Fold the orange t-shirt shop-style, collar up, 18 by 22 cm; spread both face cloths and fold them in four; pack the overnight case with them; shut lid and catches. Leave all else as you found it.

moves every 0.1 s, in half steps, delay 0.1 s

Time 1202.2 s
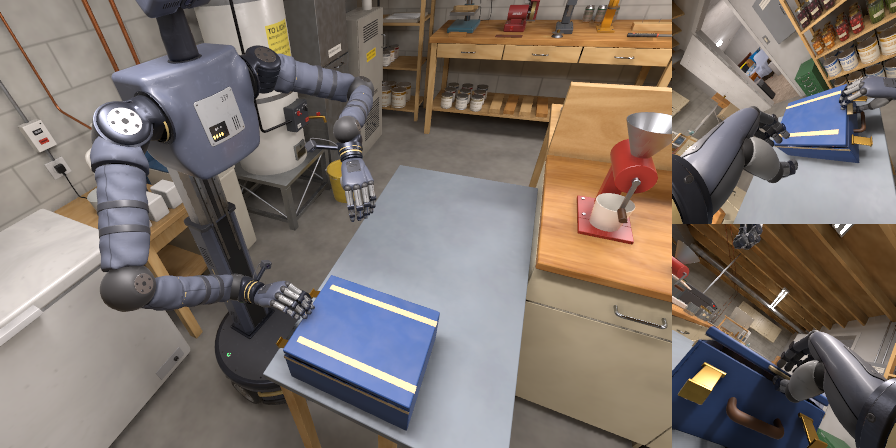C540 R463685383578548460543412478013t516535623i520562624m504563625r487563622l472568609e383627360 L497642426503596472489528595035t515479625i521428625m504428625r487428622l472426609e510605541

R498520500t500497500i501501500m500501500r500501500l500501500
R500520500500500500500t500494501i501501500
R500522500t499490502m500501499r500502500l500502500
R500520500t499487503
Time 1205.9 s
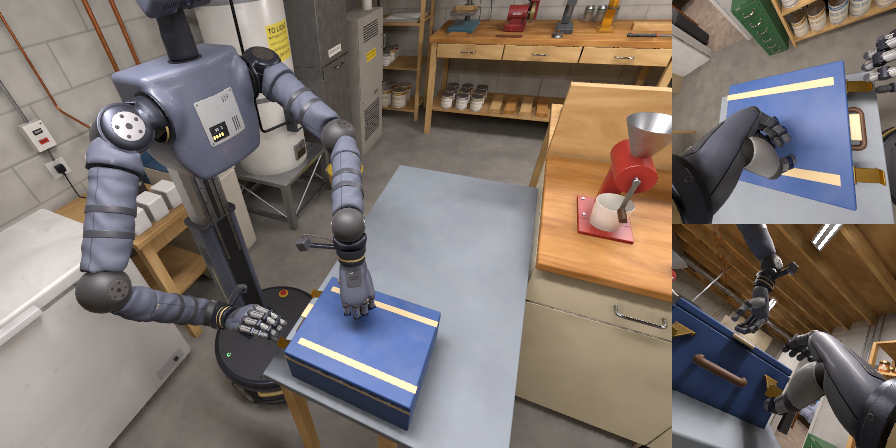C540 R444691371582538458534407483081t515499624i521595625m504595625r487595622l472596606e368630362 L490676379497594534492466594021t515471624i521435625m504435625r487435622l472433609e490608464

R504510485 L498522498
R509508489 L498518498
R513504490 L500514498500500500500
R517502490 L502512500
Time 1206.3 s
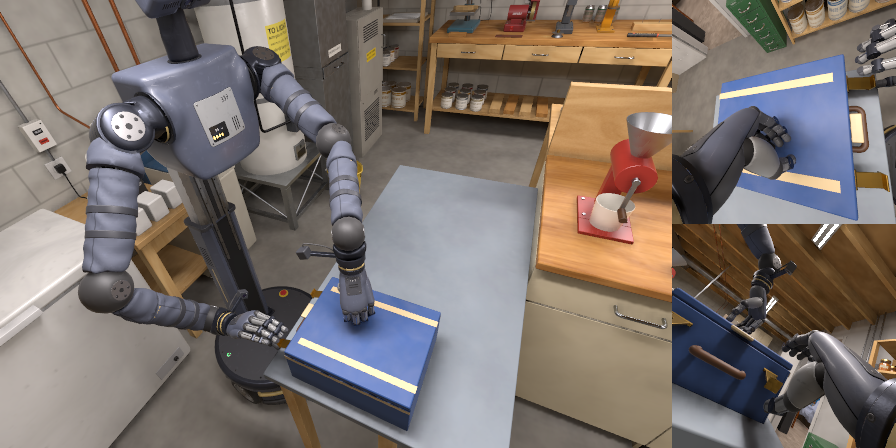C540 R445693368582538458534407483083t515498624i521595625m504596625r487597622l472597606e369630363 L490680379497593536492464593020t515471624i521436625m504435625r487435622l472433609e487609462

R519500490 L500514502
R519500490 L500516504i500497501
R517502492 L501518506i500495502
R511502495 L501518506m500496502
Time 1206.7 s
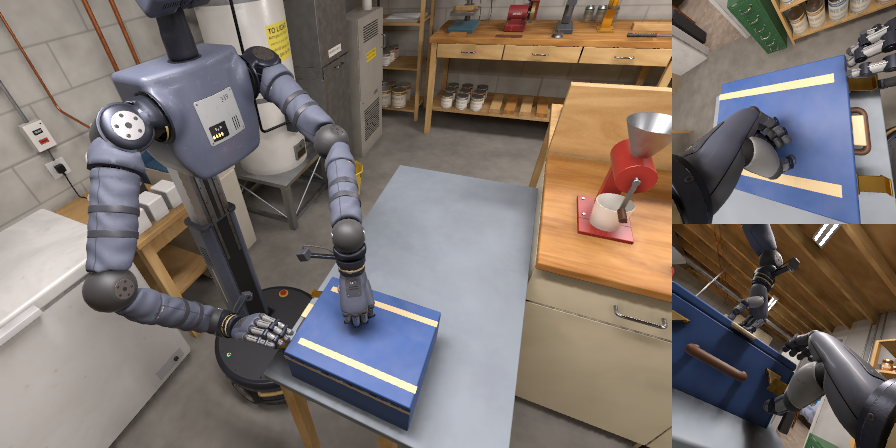C540 R448693366582538458534407483083t515498624i521595625m504596625r487597622l472597606e371631363 L490681378497594535492465593017t515471624i521439624m504438624r487435622l472433609e485609461

Li500492503
Li500491503m500494502
Li500490503m500493503
Li501489503
R502500498 Li501488503m500493503
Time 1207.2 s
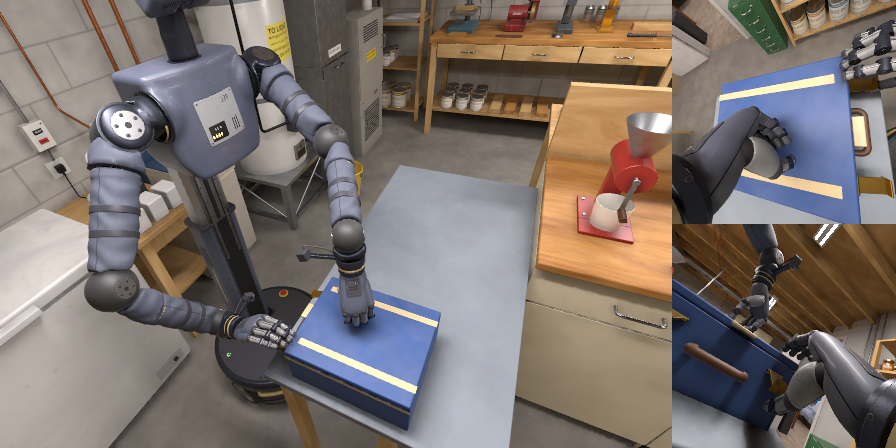C540 R450693366582537458534407483083t515498624i521595625m504596625r487597622l472597606e372631363 L490681378497594534492466594017t515471624i521440624m504438624r487435622l472433609e485610461

Li501487503m500492503
R504500496 Li501486503
Li501485503m500491503
Li501484503
R502502498 Li501484503m500491503
Li501483503
R502500498 Li501483503m499491503
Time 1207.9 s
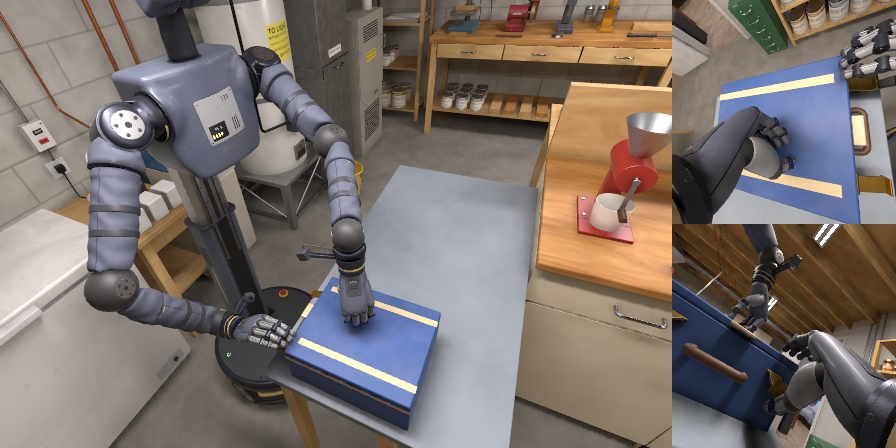C540 R450693365582537458534407483083t515498624i521595625m504596625r487597622l472597606e372631363 L490681378497594534492466594018t515471624i521439624m504437625r487435622l472433609e485609461

R504494498 Li501482503
R504488498 Lm499491503
R504482496 Li501481503
R504480496 Li501480503m500490503
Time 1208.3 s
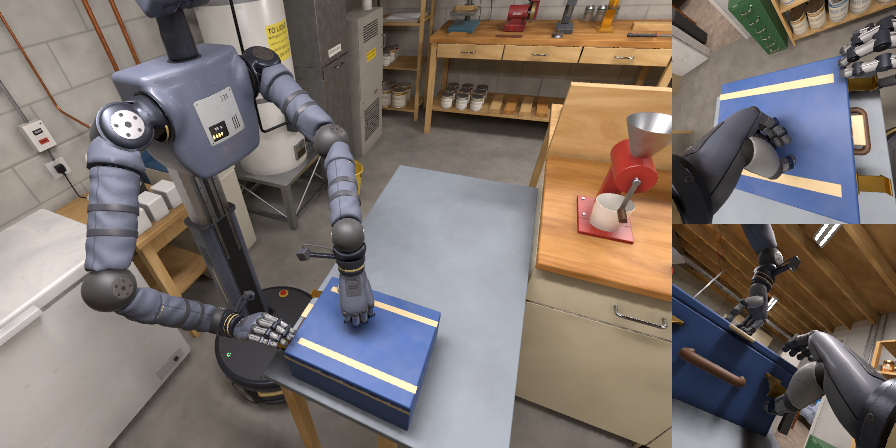C540 R450691366582538458534407483084t515497624i521595625m504596625r487597622l472597606e371630362 L490681378497594534492466594019t515471624i521438625m504436625r487435622l472433609e485609461

R506482495
R504482496 Li501479503
R502482496 Lm499490504
R504482496t501502501e501486490 Li501479503
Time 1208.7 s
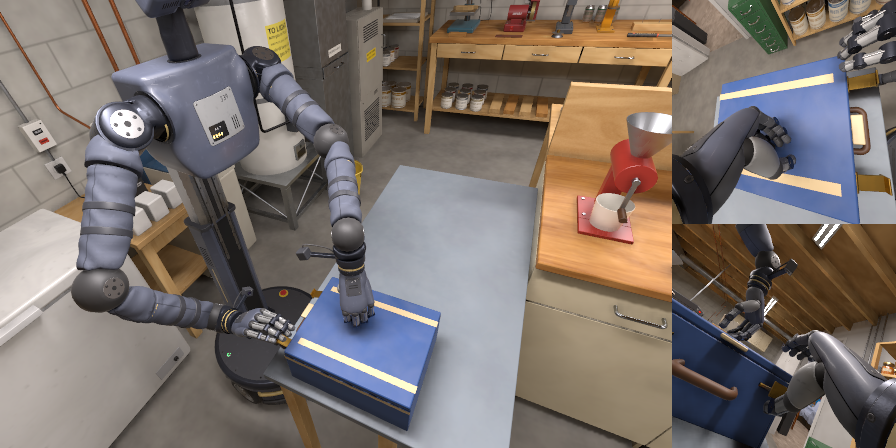C540 R450686366582538458534407483084t515496624i521595625m504596625r487597622l472597606e370627360 L490681378497594534492466594019t515471624i521438625m504435625r487435622l472433609e486609461

R504484496 Li501478503
R506484495 Li502478503
R507486493t500502500
R509486493 Li502477502
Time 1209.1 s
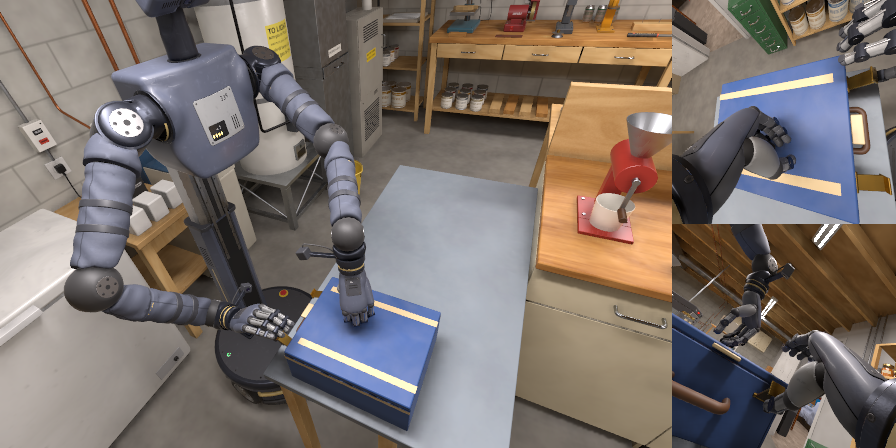C540 R450682365582537458534407483083t515498625i521595625m504596625r487597622l472597606e369624358 L490681379498594534492466594020t515471624i521437625m504435625r487435622l472433609e486609461

R509488493
R511490491
R513492490 Li502477503
R513492490
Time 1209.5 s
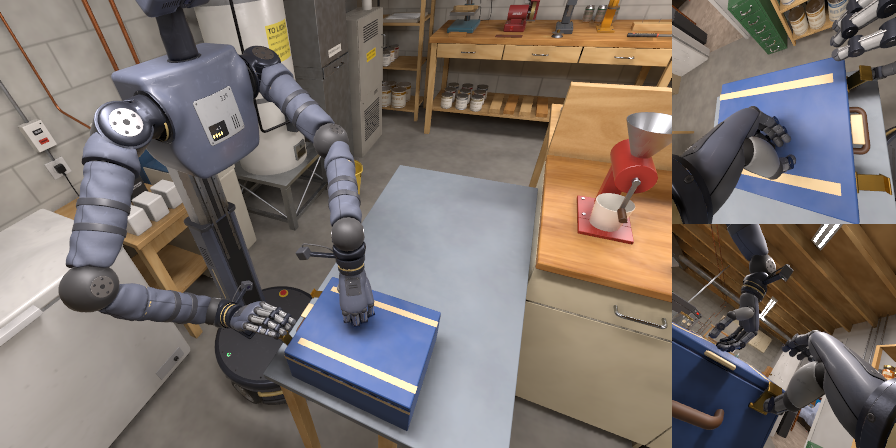C540 R452679365582538458534407483083t515498625i521595625m504596625r487597622l472597606e368622356 L490681379498594534492466594020t515471624i521436625m504435625r487435622l472433609e486609461

R511494491t500501500
R511496491 Lm499491503
R511498491t500500499 Li502477502
R511500491t500499500
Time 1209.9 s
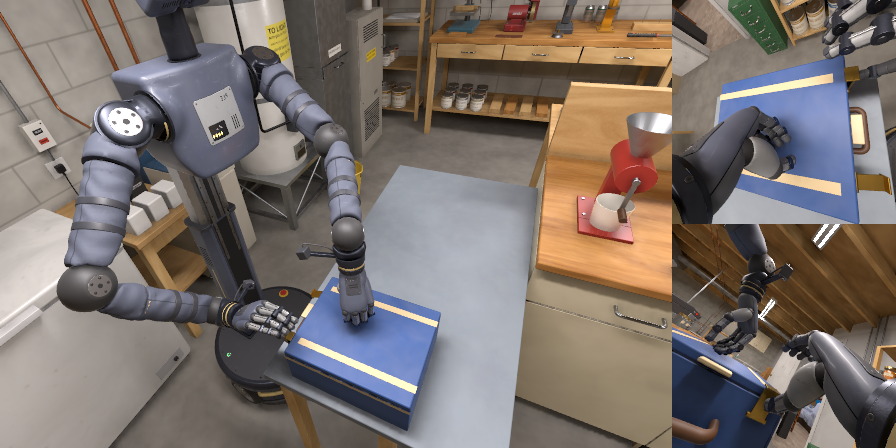C540 R454677364582537458533407483082t515499624i521595625m504596625r487597622l472597606e369621355 L490681379498594534492466594021t515471624i521436625m504435626r487435622l472433609e486609461

R509500491 Li501476502
R509502493 Lm500492502
R511502491
R511504491
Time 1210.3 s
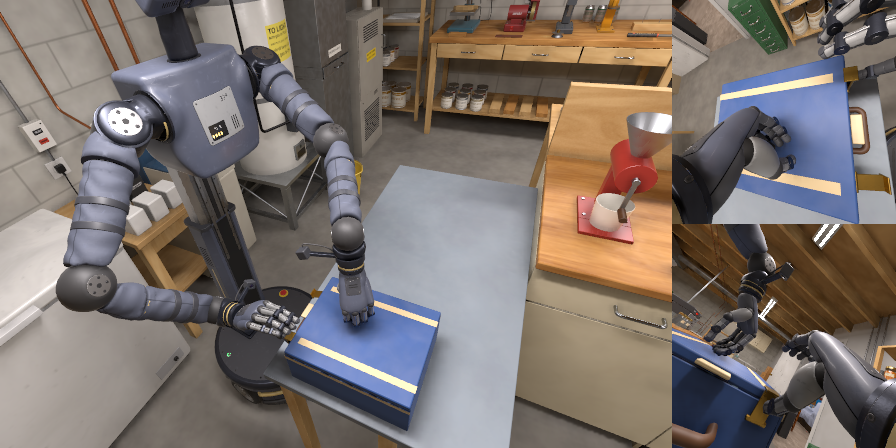C540 R455677363582538458534407483085t515496624i521595625m504596625r487597622l472597606e369620355 L490681379498594534492466594021t515471624i521436625m504434626r487435622l472433609e486609461

R511504491t500503501
R511504491t500504501 Lm500493502
R511504491 Lm500494502
Rt500505501
Rt500506501 Li502476502
Lm500495502
Rt501507501
hold
Rt501507501
R511502489t501507501 L502526502i501475502m499496502
R513500488t501508501 L502528502
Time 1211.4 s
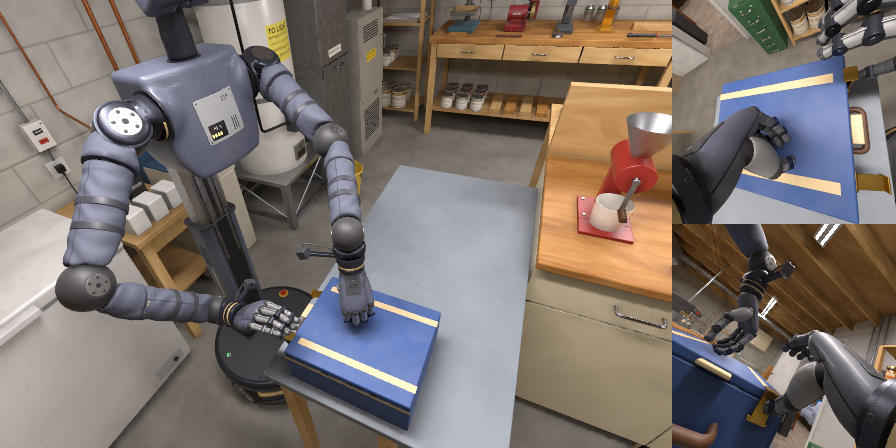C540 R455677363582539458535408483085t515496624i521595625m504596625r487597622l472597606e369620355 L490681379498594534492466594021t515471624i521436625m504434626r487435622l472433609e486609461

L502530502
Lm500496502
R515500488t501510501
hold
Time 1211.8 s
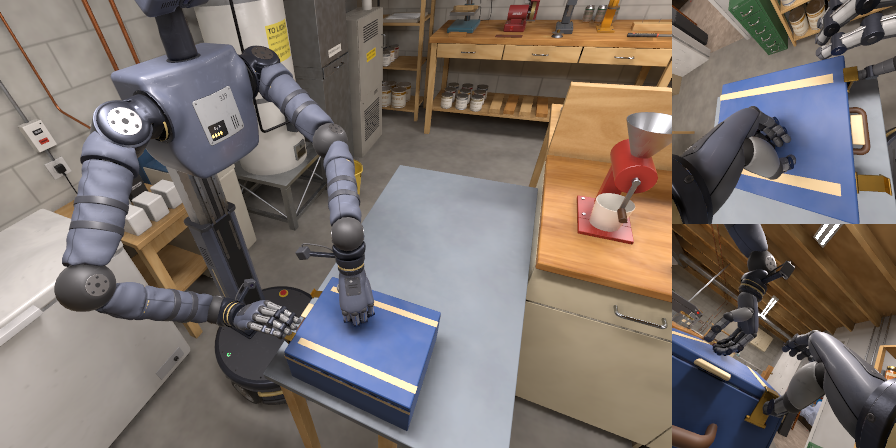C540 R455677363582539458535408483086t515495624i521595625m504596625r487597622l472597606e369620355 L490681378498594534492466594020t515471624i521437625m504435625r487435622l472433609e485609461

R517500488t500511502 L502530502i502473502
Rt500512502
R517500486
R519500486t501513502
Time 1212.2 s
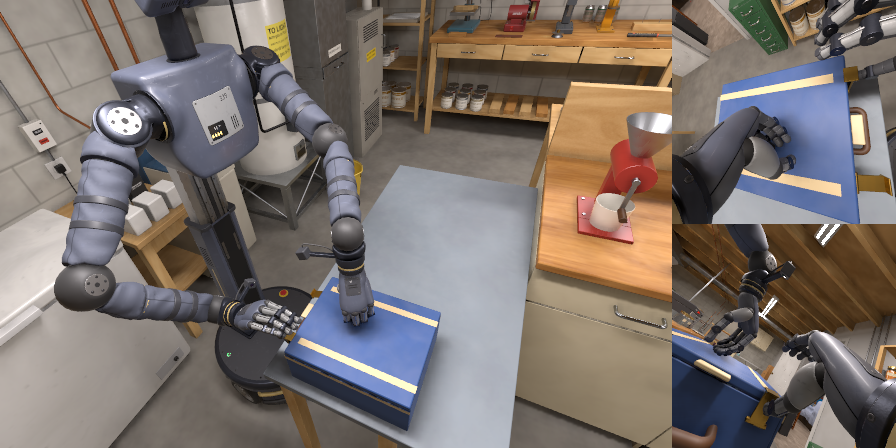C540 R455677363582539458535408483086t514494624i521595625m504596625r487597622l472597606e369620355 L490681378498594534492466594020t515471624i521437625m504435625r487435622l472433609e485609461

R520500486t501514502
Rt502515502
hold
Rt503516502 Li502472502
Rt503517502
hold
Rt504518502 Lm500496501
hold
Rt504519502 L501532506
Rt504519502 L501534506
Rt504520502 L499536506
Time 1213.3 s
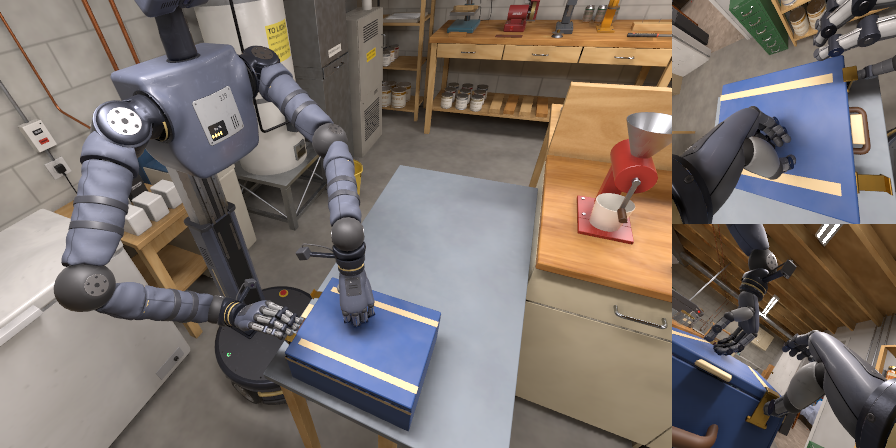C540 R456677363582540458536408482086t514495624i521595625m504596625r487597622l472597606e369620355 L490681378498594534492466594020t515471624i521436625m504435625r487435622l472433609e485609461

R519500488 L497538506
R520500486t504520502
R522500485t505521502 L495540509i502471502
L495542509m500497502
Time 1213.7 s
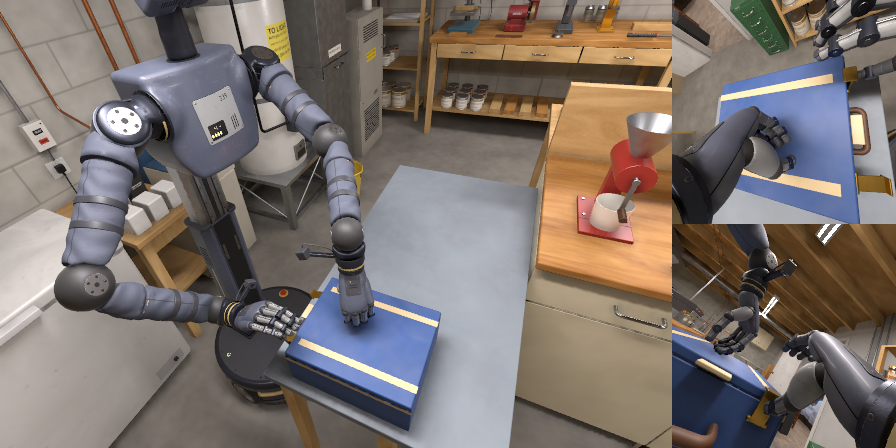C540 R456677363582540458536408482085t514496624i521595625m504596625r487597622l472597606e369620355 L490681378498594533492467594020t515471624i521437625m504435625r487435622l472433609e485610461

R524500485
Rt505521502 Li503471502
R526500483
R528500483t505522502
R528500483 Li504471502
Lm501497502
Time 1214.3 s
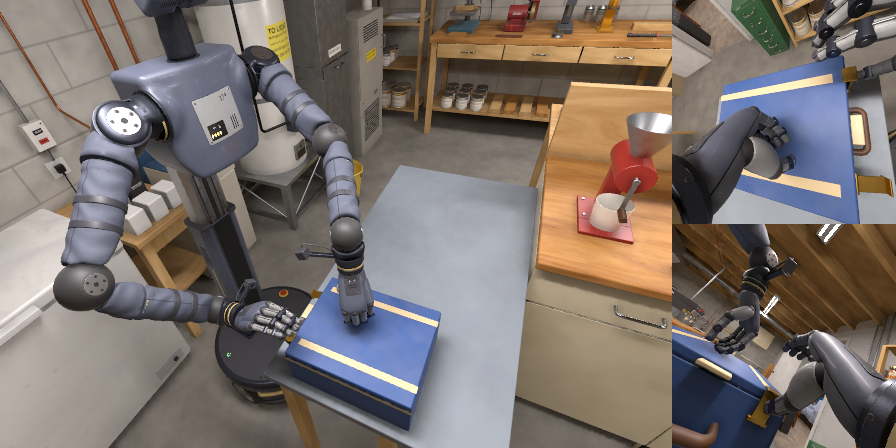C540 R456677363581541458537409482085t514496624i521595625m504596625r487597622l472597606e369620354 L490681378498595533492467594020t515471624i520437625m504435625r487435622l472433609e485610461

hold
Rt505523502
Rt506523502
Li504472503m500496502
hold
Rt506523501
R524500483 Lm499496502
R519500488t506524501 L497540506i505473503
R513500490
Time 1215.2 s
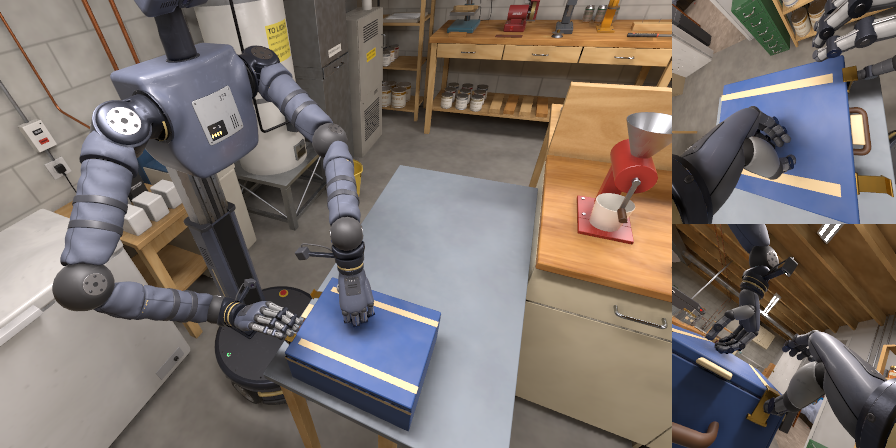C540 R455677363581541458537409482083t515497624i521595625m504596625r487597622l472597606e369619354 L490681378498595533491467594020t515471624i521437625m504436625r487435622l472433609e486610461

R509498493 L499540506
R506498497 L499538508
R502498500t505520501 Li504470502
R500500500t500505500i500498500m500499500r500497500l500498501 L499536510m499494502
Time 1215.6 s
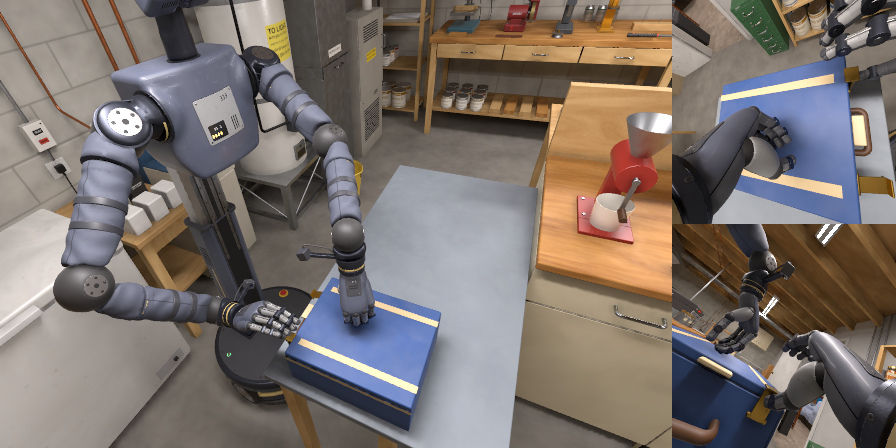C540 R454677363582540458536408483076t517505625i521595625m504596625r487597622l472597606e368620355 L490681378498594533492467594018t515471624i521438625m504437625r487435622l472433609e485610461

R500502498499500492500t498503500i499495501m500497500e508506503 Li504469502m499494502
R498504498t498511499i499490501m500494500r500493500l500495502 L499536508m499493502
R494508501498500496500t499526498i499485501m500491500 Li503469503
R492510501498502496500t500526497i500487500
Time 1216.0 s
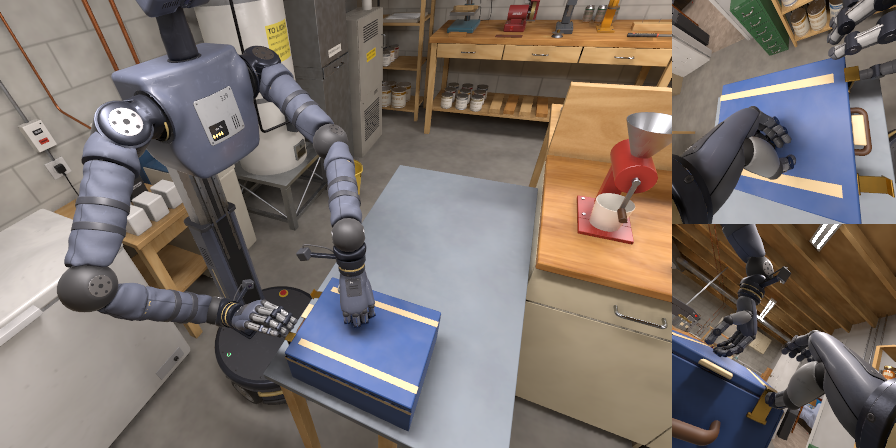C540 R453677364583536458532407484066t516509625i521588626m504592625r487592622l472593608e369621355 L490681378498594533492467594019t515471624i521438624m504437625r487435622l472433609e485610461

R492506501t501529495i500488499m500494499 Lm500492503
R494502499500500496500t500516498i500498500m500499500
R496506496498500496500t499485500i500507499m500499500r500496500l500498501 Li502468502
R498506498498500496500t498484500i501506500m500496501r500493500l500495501 Lm500492503
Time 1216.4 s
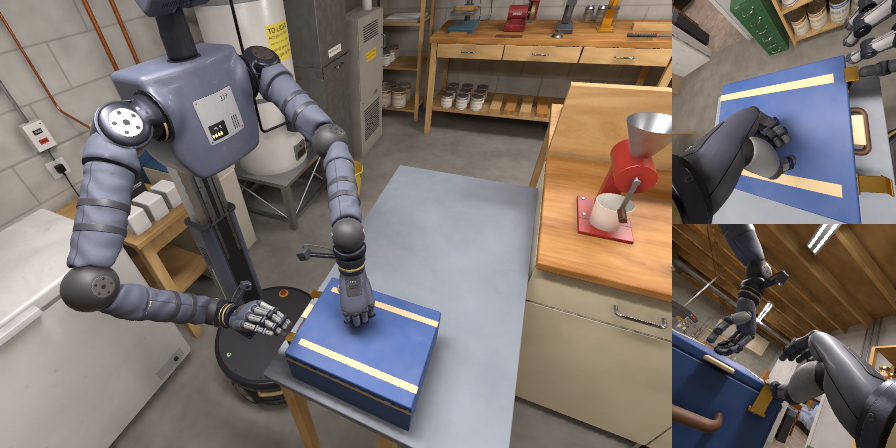C540 R450678365584532457529405485044t516523624i520578626m504586625r487589622l472591608e369623357 L490681378498594533492467594019t515471624i521438625m504436625r487435622l472433609e485610461

R498508500500500498500t498483499m500496500
R498508498500500498500t499499500i500497500m500494500r500493500l500492500 Li502468502
R500508496500500498500t500505500
R500508496500500498500i500495499m500495500r500495500
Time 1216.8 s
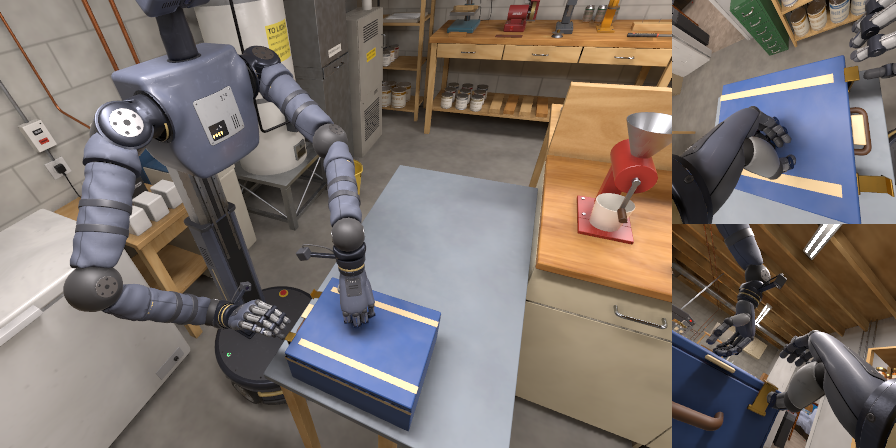C540 R449679366585530456527405486056t514510624i521580626m504580625r487581622l472583609e369624358 L490681378498594533492467594019t515471624i521438625m504436625r487435622l472433609e485610461

R500508498498500496500t501504500i500496500m500496500r500496500l500496500
R500508498t500504500i500495500m500495500r500495500l500495500 Li501467502m500491503
R500508496500500498500t500504500i500496500m500496500r500496500l500495500
R498508496500500498500t500504500i500494500m500495500r500495500l500495500 Lm501491503
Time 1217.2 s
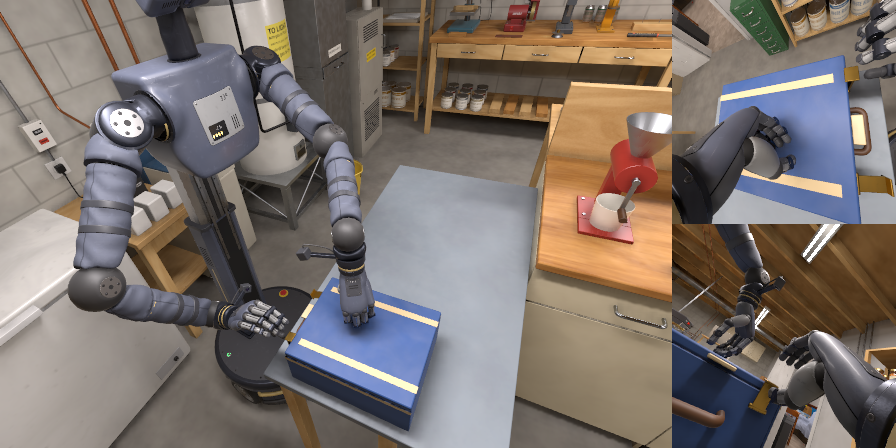C540 R448679367585528456525404488044t515516624i521575626m504575625r487575622l472578609e369626359 L490681378498594533492467594019t515471624i521437625m504436625r487435622l472433609e485610461

R500506496500500496500t500504500m500496500r500496500l500495500
R502506496t500504500
R503506494500500500500t500505500
Rt500503500i500498500m500499500 Li501467501
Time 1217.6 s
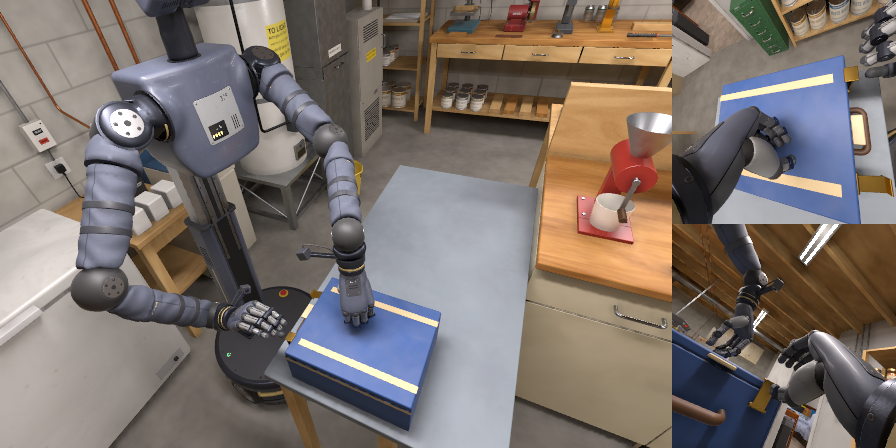C540 R448680367586526456523403488035t515520624i521570626m504570625r487571622l472572609e369627360 L490681378498594533492467594020t515471624i521437625m504436625r487435622l472433609e485610461

R503504494t501509498i500495499m500497499 Li501466501
Rt500501500i500501500m500499500
Ri500502500m500501500 Lm500491504
hold
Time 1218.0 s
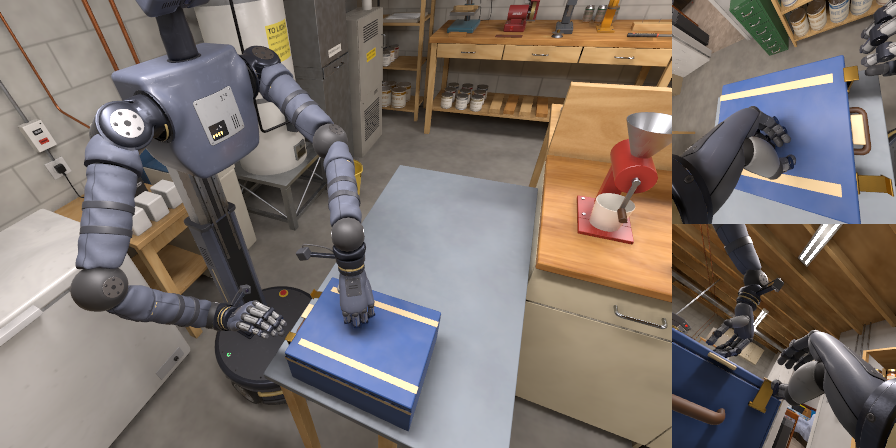C540 R448680367586526456523403488028t516526624i521568625m504569625r487571622l472572609e369627360 L490681378498594533492467594020t515471624i521437624m504435625r487435622l472433609e485610461

R505506491m500501500
R505508491 Li502467502
hold
R505506493 Li502468502
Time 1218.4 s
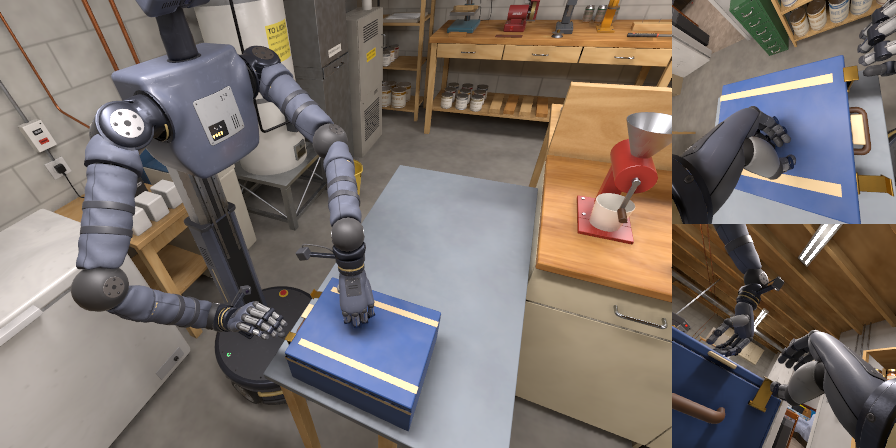C540 R448680367586526456523403489031t515524624i521570625m504570625r487571622l472572609e369627360 L490681378498594533492467594020t515471624i521437624m504435625r487435622l472433609e485610461

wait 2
R505502493 Lm500491505
R509500491
R511498491
R511498491 Li501469502
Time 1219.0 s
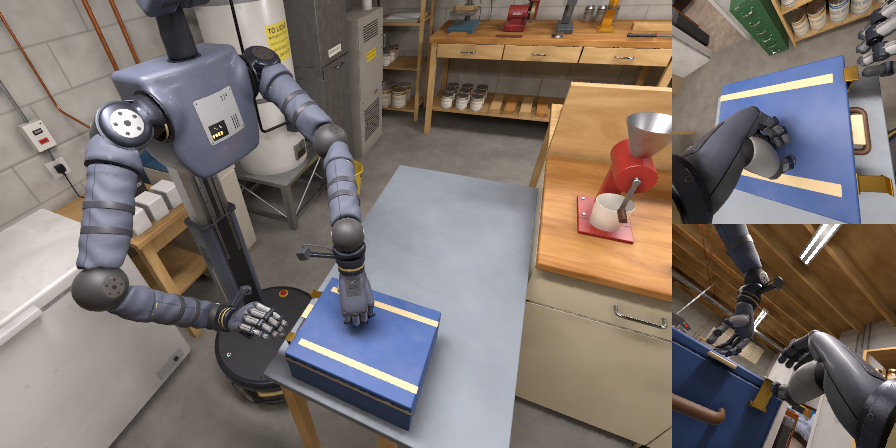C540 R448680366586526456523403488031t515524624i521570625m504570625r487571622l472572609e370627360 L490681378498594533492467594020t515471624i521437624m504436625r487435622l472433609e485610461

R509502491 Lm499490504
R509504491
R509504491
R509504491 Lm500489504
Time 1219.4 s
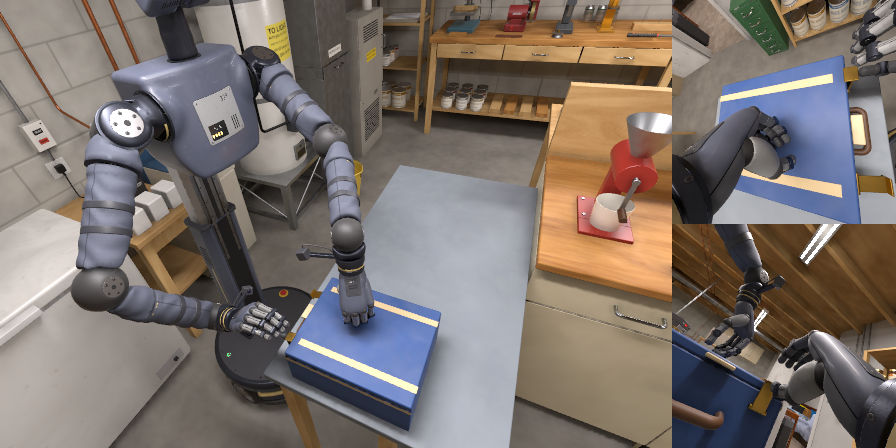C540 R450679365586526456523403488031t515524624i521570625m504570625r487571622l472572609e370626359 L490681378498594533492467594020t515471624i521437624m504436625r487435622l472433609e485610461

R509506491
R511506491 Li502470502
R513506490
R513504490
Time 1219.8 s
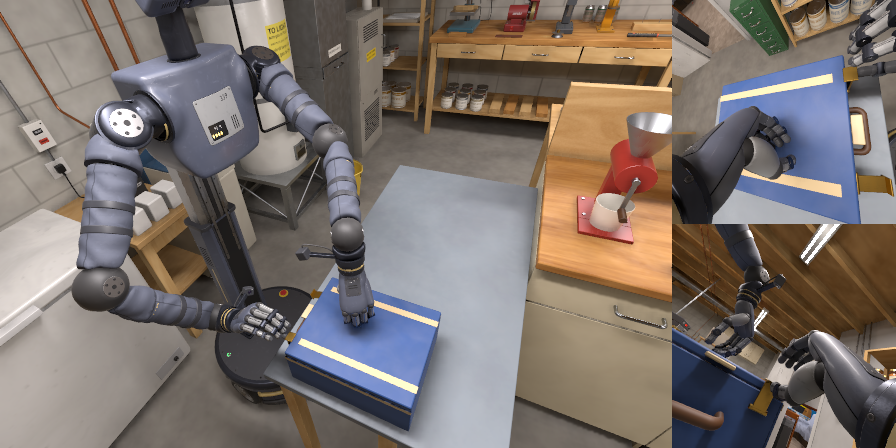C540 R450680365586526456523403488032t515523624i521570625m504570625r487571622l472572609e370627359 L490681378498594533492467594020t515471624i521437624m504436625r487435622l472433609e485610461

R513504488t500502500
R513504488
R513504490t500505499 Li502471503m500489505
R513504490t500506499
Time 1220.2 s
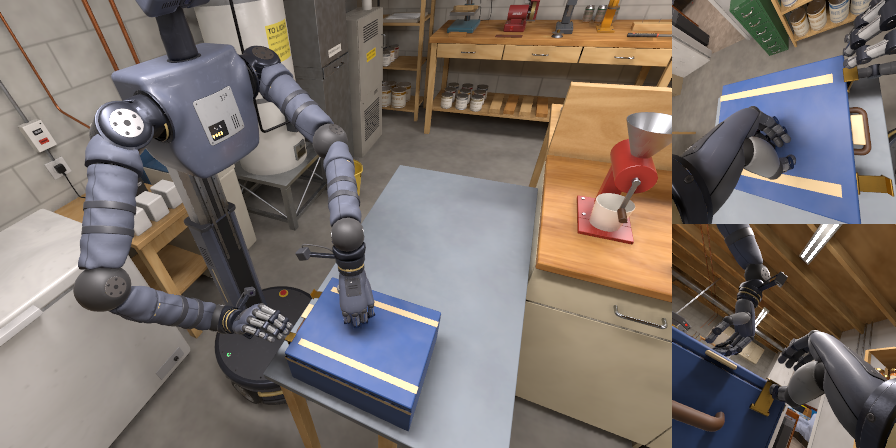C540 R451680365586526456523403488035t515520625i521570625m504570625r487571622l472572609e371627360 L490681378498594533492467594020t515471624i521437624m504436625r487435622l472433609e485610461

R515504488t501506499
R517502486t501507499 Lm500489504
hold
Rt502508499
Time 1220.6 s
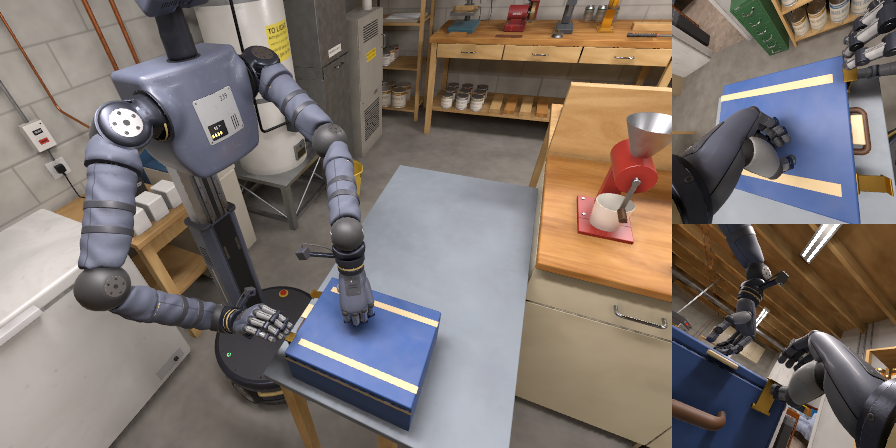C540 R452680365586527456524404488034t514521624i521570625m504570625r487571622l472572609e371627360 L490681378498594533492467594020t515471624i521436625m504435626r487435622l472433609e485609461

hold
Rt502509499 Li502470501
Lm499489503
Rt502510499
Rt502511499
R517502486
R520502486t502511499 L501538506i503470502
R522502485t502512499
R524502483 Li503471502
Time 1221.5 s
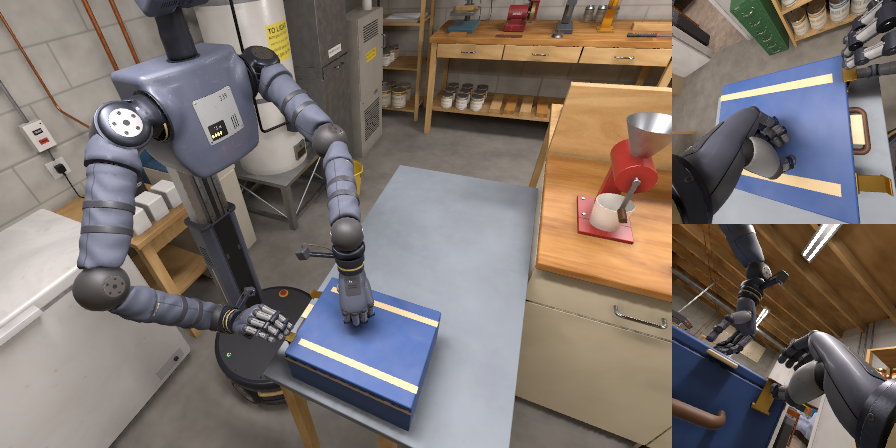C540 R452680364586527456525404488033t514522625i521570625m504570625r487571622l472572609e371627359 L490681378498594533492467594021t515471624i521436625m504435625r487435622l472433609e485610461

R524502483t503512498 Lm500490503
R524502483 Li503472502
R526502485t504511498 Li503473502
R526502485 Lm500491503
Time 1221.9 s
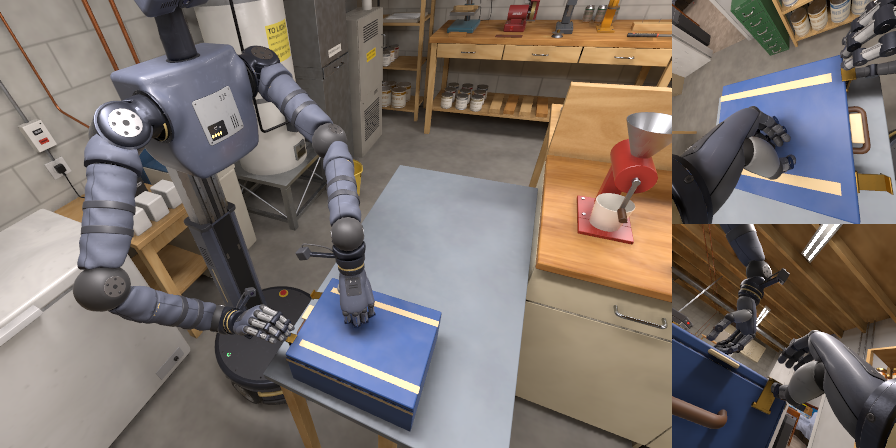C540 R452681364586528456525404488032t513523625i521570625m504570625r487571622l472572609e371627359 L490681378498594533492467594022t515471624i521435625m504434626r487435622l472433609e485609461

R526500485t505511498 Li503474502
R528500483t506511498 Li503475502m500492503
hold
Rt507511498 Li504476503m500493503
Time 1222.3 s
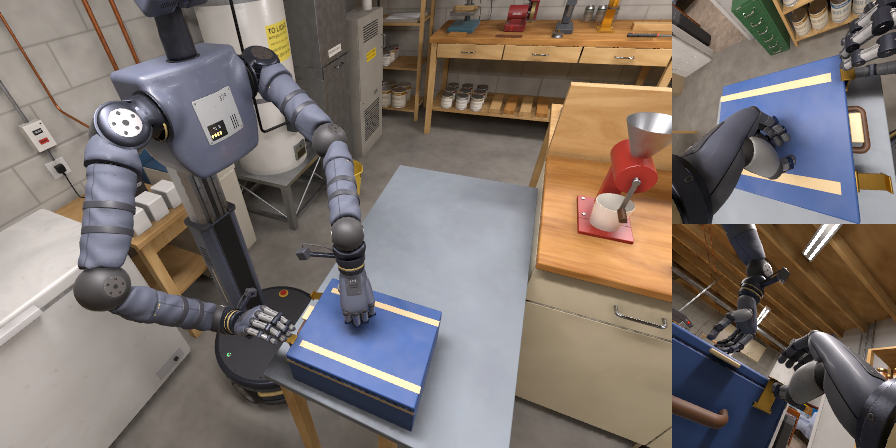C540 R453681363585528456525404488032t513524624i521570625m504570625r487571622l472572609e371627359 L490681378498594533491467594022t515471624i521434625m504433626r487435622l472433609e485609461

Li504477503
Lm500494503
Rt507511498 Lm500494502
Rt508511498 Li504477502
R523500489 Lm500494502
R517500492 Lm500495502
R510502497t508510499
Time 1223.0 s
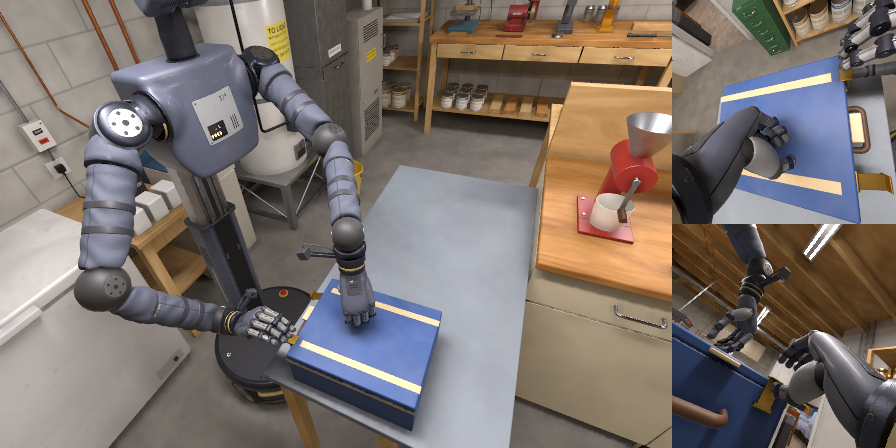C540 R453681363585528456525404488031t514524624i521570625m504570625r487571622l472572609e372627359 L490680378498595533491467594022t515471624i521435626m504434626r487435622l472433609e485609461

R504502500 Lm500495501
R496504502e506504501
R491504505
R487502506t502506498
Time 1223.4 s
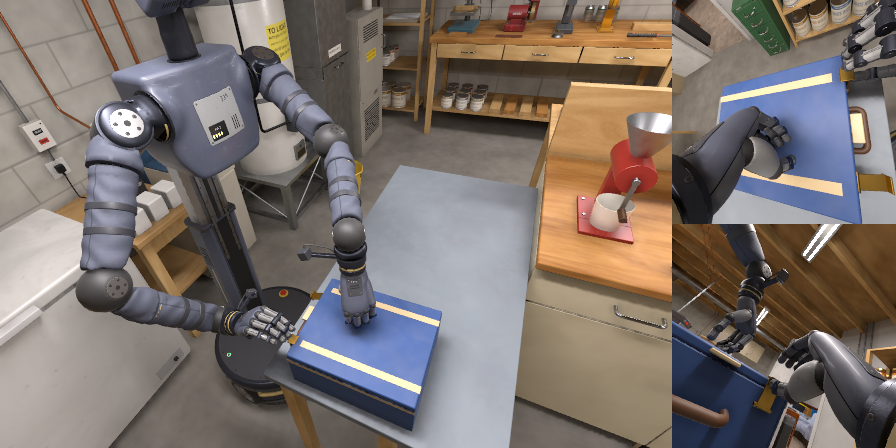C540 R452681364586527456524404488028t519527624i521570625m504570625r487571622l472572609e372627360 L491681377498595533492467594020t515471624i521436625m504435625r487435622l472433609e485609461

R485504508t500503499 Lm499495502
R487508510t496492501i500502500m500502500r500502500l500503500 L493538511i503475502
R489508513t494489501 Le489506495
R494508519t495489501i500503500m500503500r500502500
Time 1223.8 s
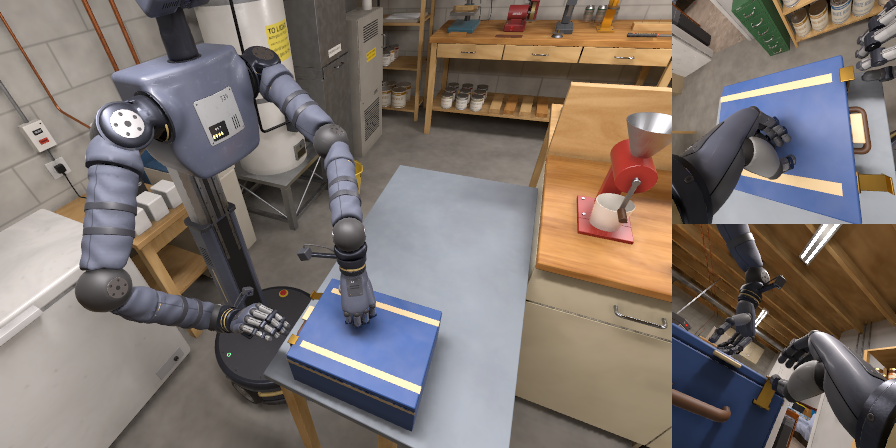C540 R449681366586526456523403488024t520532623i521570625m504570625r487571622l472573609e371628360 L491681377498595533491467594021t515471624i521436625m504435625r487435622l472433609e485610461

R495508523502500502500t497492500i500504500m500504500r500503500l500503500 Li503475503
R495508525502500504500t499495500r500503500l500503500 L495538513
R497508527t499494500i500504500m500504500r500505500l500505500
R499508526i500503500m500503500 Lm500495502
